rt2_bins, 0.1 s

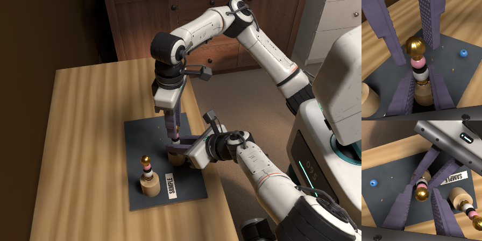R 440 -216 155, 0 0 -100, 40 92 0, 35. L 443 -220 79, 56 -61 -57, -74 -68 0, 24. Base. Camera 490 364 807, -8 -68 -73, -99 16 -4

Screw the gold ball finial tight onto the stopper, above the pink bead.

0 128 128 128 128 128 170 185 128 128 128 128 128 128 233 128 128 128
